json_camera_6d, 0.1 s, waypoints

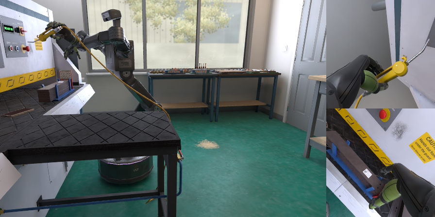R -793 -445 1886, 1 97 26, -91 11 -39, 96, tips 15 -9 124, 23 102 126, 6 102 125, -10 40 66, -21 39 59. L -648 -440 1229, -30 34 -89, 42 89 19, 30, tips 15 -20 126, 20 -65 127, 4 -65 125, -12 -65 122, -27 -59 109. Base. Camera 359, 0 -97 -26
{"right": {"position": [-0.793, -0.445, 1.886], "rotation": [0.411, 0.233, -0.881, -0.912, 0.114, -0.395], "gripper": 0.096, "thumb": [0.015, -0.009, 0.124], "index": [0.023, 0.102, 0.126], "middle": [0.006, 0.102, 0.125], "ring": [-0.010, 0.040, 0.066], "little": [-0.021, 0.039, 0.059]}, "left": {"position": [-0.648, -0.440, 1.229], "rotation": [-0.858, 0.312, 0.407, 0.415, 0.889, 0.195], "gripper": 0.030, "thumb": [0.015, -0.020, 0.126], "index": [0.020, -0.065, 0.127], "middle": [0.004, -0.065, 0.125], "ring": [-0.012, -0.065, 0.122], "little": [-0.027, -0.059, 0.109]}, "base": [0.000, 0.000, 0.000]}

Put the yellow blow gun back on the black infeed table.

{"right": {"position": [-0.793, -0.444, 1.887], "rotation": [0.409, 0.234, -0.882, -0.912, 0.115, -0.393], "gripper": 0.096, "thumb": [0.015, -0.009, 0.124], "index": [0.023, 0.102, 0.126], "middle": [0.006, 0.102, 0.125], "ring": [-0.010, 0.041, 0.064], "little": [-0.021, 0.039, 0.059]}, "left": {"position": [-0.648, -0.441, 1.229], "rotation": [-0.856, 0.307, 0.416, 0.414, 0.889, 0.195], "gripper": 0.015, "thumb": [0.015, -0.035, 0.124], "index": [0.021, -0.059, 0.125], "middle": [0.004, -0.062, 0.124], "ring": [-0.012, -0.062, 0.121], "little": [-0.027, -0.059, 0.109]}, "base": [0.000, 0.000, 0.000]}
